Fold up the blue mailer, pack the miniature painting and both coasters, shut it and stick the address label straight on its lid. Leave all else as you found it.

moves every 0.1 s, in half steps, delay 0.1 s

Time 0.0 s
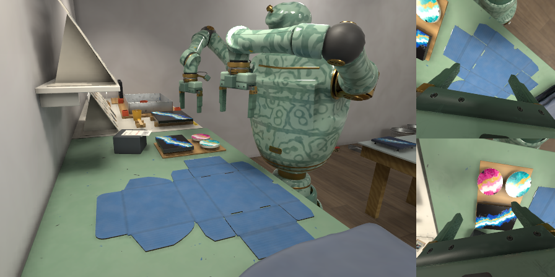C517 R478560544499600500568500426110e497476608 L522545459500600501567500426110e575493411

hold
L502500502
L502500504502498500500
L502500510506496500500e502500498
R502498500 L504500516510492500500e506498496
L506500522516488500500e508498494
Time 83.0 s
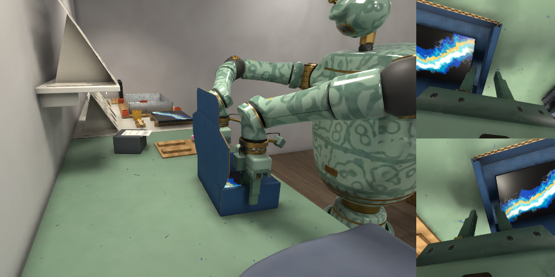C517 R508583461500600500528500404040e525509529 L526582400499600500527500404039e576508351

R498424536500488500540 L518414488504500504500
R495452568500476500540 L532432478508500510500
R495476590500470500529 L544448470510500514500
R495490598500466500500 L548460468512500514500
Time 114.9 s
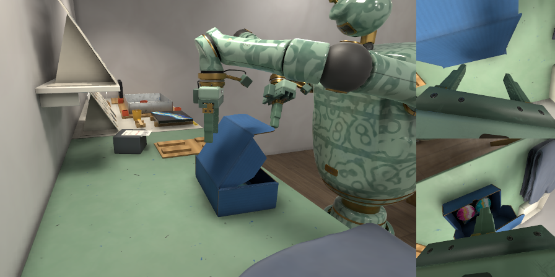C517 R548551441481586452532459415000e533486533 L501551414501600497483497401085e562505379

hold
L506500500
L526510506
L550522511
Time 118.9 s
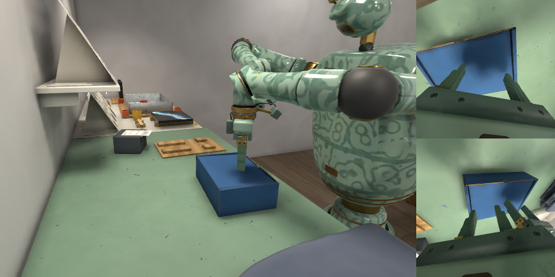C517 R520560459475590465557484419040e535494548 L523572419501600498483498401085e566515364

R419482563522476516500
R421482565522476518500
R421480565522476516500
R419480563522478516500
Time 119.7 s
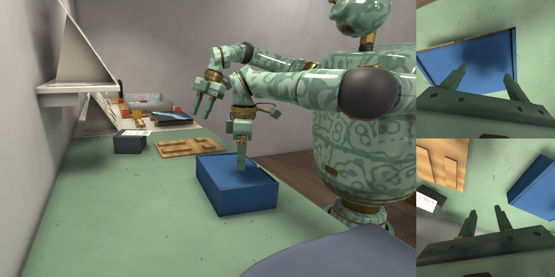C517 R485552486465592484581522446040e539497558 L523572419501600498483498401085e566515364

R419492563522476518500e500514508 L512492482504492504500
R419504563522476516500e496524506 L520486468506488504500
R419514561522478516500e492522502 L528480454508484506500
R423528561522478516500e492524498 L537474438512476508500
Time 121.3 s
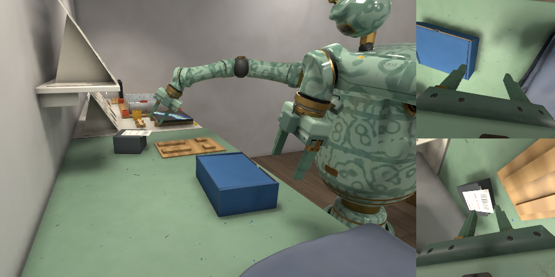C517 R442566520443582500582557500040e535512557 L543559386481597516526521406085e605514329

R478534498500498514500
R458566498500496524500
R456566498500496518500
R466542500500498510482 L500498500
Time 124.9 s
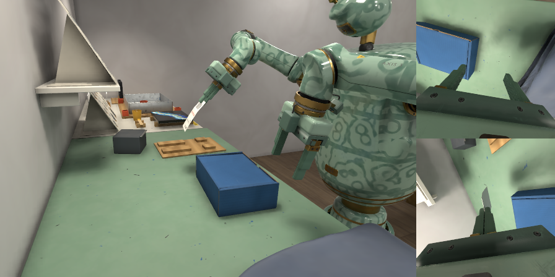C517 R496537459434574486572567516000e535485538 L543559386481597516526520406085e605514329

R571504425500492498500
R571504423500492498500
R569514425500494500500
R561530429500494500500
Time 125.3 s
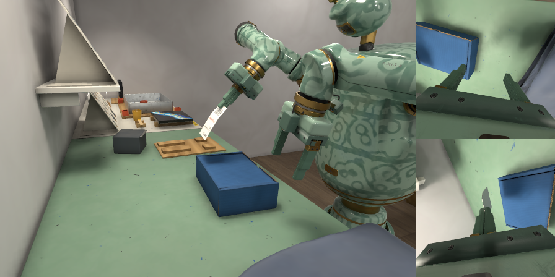C517 R511539443435574483571567519000e535479521 L543559386481597516526520406085e605514329

R534558452
R508578474
R498558492498498500500
hold
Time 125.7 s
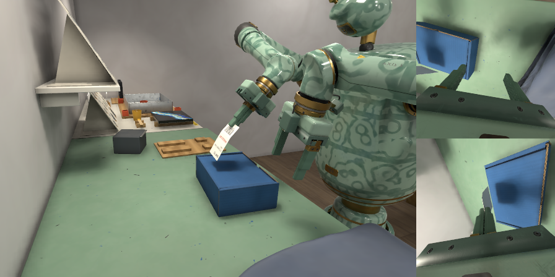C517 R515552435435574482571567521000e532484510 L543559386481597516526520406085e605514329

R502500500
hold
R500500500 L496500506502502500460
R502508502 L474502538504510496460
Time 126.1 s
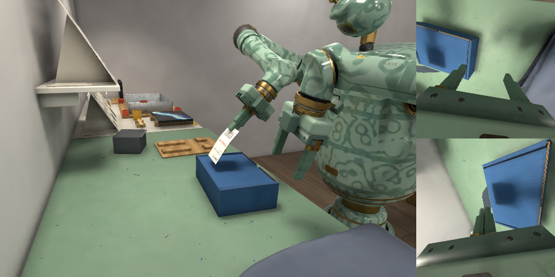C517 R515553435435574481571567521000e532484510 L543559386481597516525521406071e605514329

R504518504 L453504574506518494460
R502522506 L441506593506522494460
R502524508 L441506593508524494463
R512528506 L437512585512528492500
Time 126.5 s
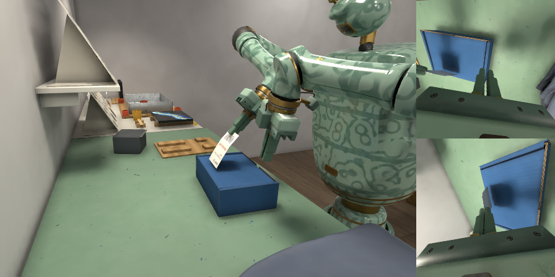C517 R515557436435574481571567521000e531487510 L531560403489597523512524404000e587515340

R520534506 L429520579516536492500
R522540508 L427528577520542494500
R524544510 L429532577522544494500
R526544508 L437538581524546494500
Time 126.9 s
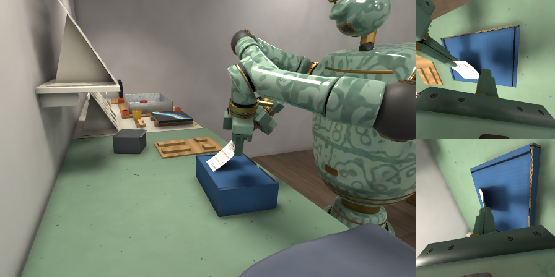C517 R520566438435574481571567521000e530490506 L516565420505593537486537408000e571522357

R524544506 L449542579526544496500
R518540506 L467546564522532500500
R514530504 L482546546514520502500
R510516502 L494540524506510502500
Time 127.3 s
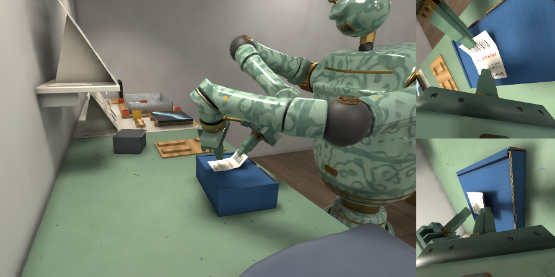C517 R524575439435574481571568520000e529495502 L507576434518586548465551422000e562531375

L500532508
L500518500
R502498500
L500508500
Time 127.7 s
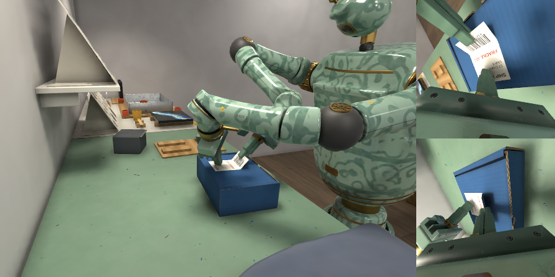C517 R524575439435574481571568521000e529496502 L507578434518586549464552422000e562534376

hold
R502498500500500498516
hold
hold
hold
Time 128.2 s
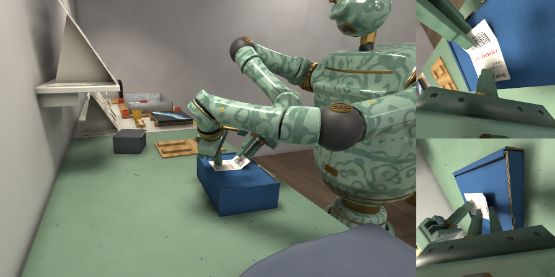C517 R524575439436574481571567520016e529496502 L507578434518586549464552422000e562534376

R508496502502498498500
R530494510506498482500
R548486520510500464500 L500504500
R530460536512500460500 L500490500
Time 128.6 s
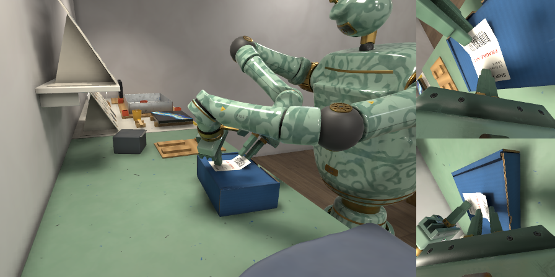C517 R528574440443580483577560523016e529493505 L507578434517586549464551422000e562534376

R498438548512500462500 L502476500
R477436558510500468500 L514478504
R467448562508500472500 L530488508
R463456564506500474500 L536498510
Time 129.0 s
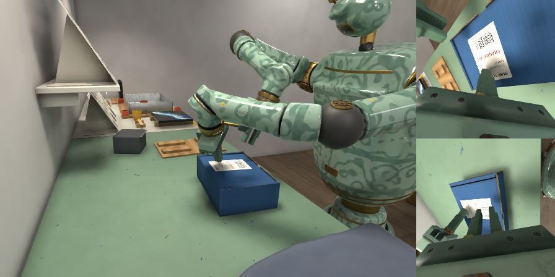C517 R528563451465593490589536527016e531488525 L509575435517586548464551422000e563532373

R461458566506500476534 L536500510
R457466574508500476500 L528510508
R459474572508500478500 L518522504
R472486548 L508522502
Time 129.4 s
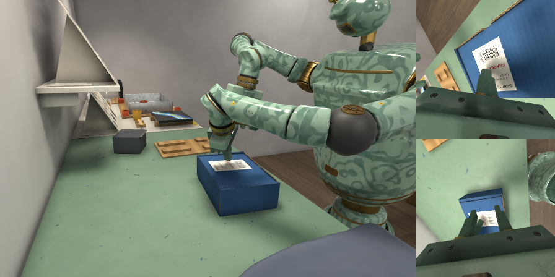C517 R519555466483598494594518528050e534490542 L516577437517586548464551422000e565535369

R490494518502502496500 L504514502
L502508500
L502504500
L502488500
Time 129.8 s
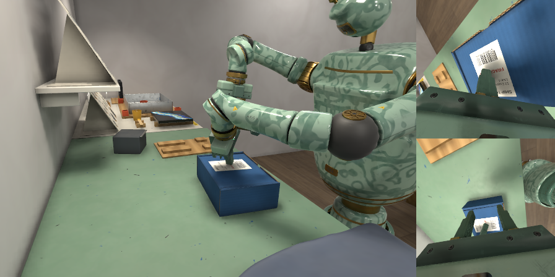C517 R516554470487599496595514528050e534490544 L516579437517586548464551422000e565536369

L508474502
L536474510
L562490515
L548506512
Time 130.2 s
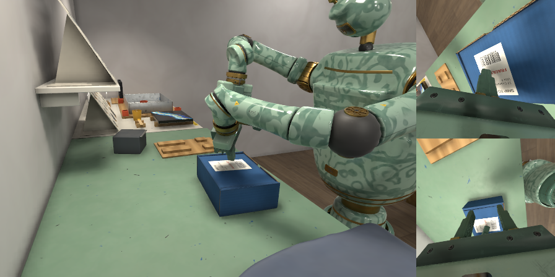C517 R516554470487599496595514528050e534490543 L521575438517586548464551422000e567534365

R500500500 L518516504
L502522502
L500522502
L502512500
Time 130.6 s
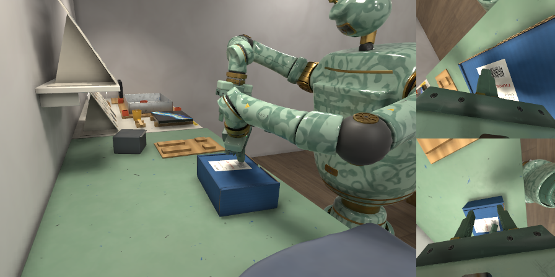C517 R516554470487599496595514528050e534490543 L525579439517586548464551422000e568537365

L502506500
hold
hold
L502476500
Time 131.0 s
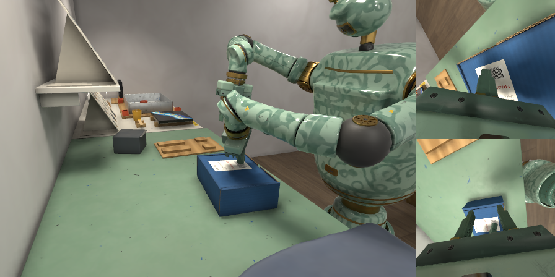C517 R516554470487599496595514528050e534490543 L525579439518586548464551422000e568537365

L504448494498496500540
L512440464492484502540
L521450432486470504540
L525456416482464506514
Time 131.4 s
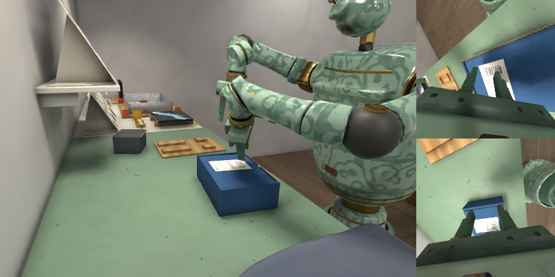C517 R516554470487599496595514528050e534490543 L527569432510589545473546415045e571529357

L525456414480462506500
L525454416480462504500
L527456416480462504500
L527456414480462504500
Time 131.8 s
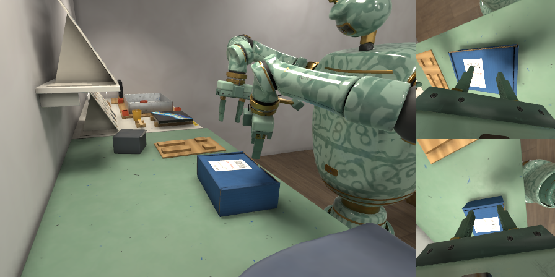C517 R516554470487599496595514528050e534490544 L533560414495594533497533406050e582517343

L525460418482464504500
L515474450488478502500
hold
L500498498498498500500
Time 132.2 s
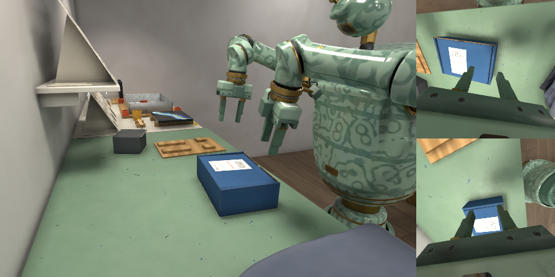C517 R516554470487599496595514528050e534490543 L537554403489597523513525404050e590511338

L500500500
hold
hold
hold
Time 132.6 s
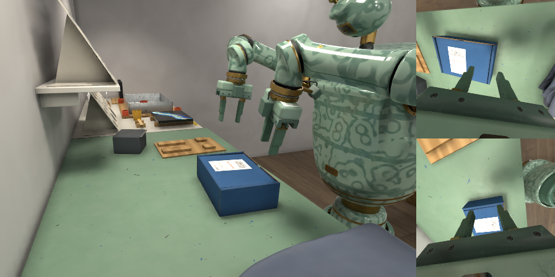C517 R516554470487599496595514528050e534490543 L536554403488597523513524404050e590511338

hold
hold
hold
hold
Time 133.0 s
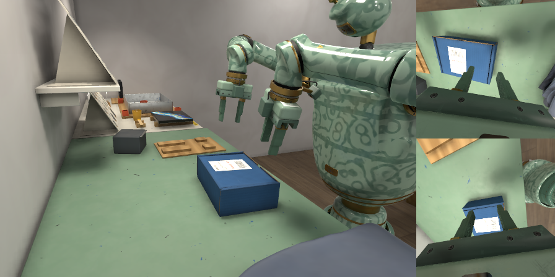C517 R516554470487599496595514528050e534490543 L536554403488597523513524404050e590511338

hold
hold
hold
hold
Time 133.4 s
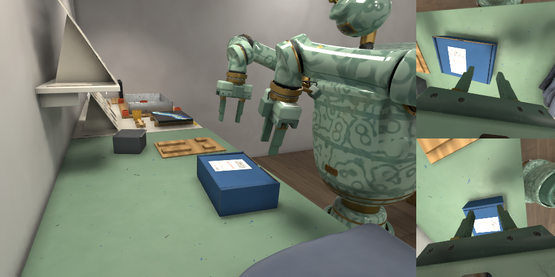C517 R516554470487599496595514528050e534490543 L536554403488597523513524404050e590511338

done
